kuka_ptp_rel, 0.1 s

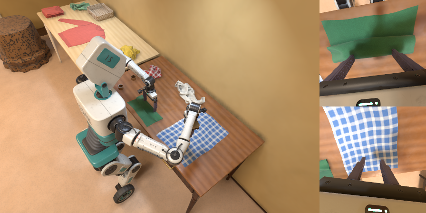R joints 75 67 -60 100 -93 107 51, 441 -386 932, 0 0 -100, -33 -94 0, 50. L joints 98 17 -110 95 -83 72 -106, 440 40 815, 0 0 -100, 3 100 0, 128. Torso joints 303. Base. Camera -217 -845 2118, 42 49 -77, 78 -62 3

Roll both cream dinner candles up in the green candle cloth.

L: PTP_REL {A1 -0.04, A2 -0.04, A3 -0.01, A4 -0.06, A5 -0.02, A6 -0.02, A7 -0.01}
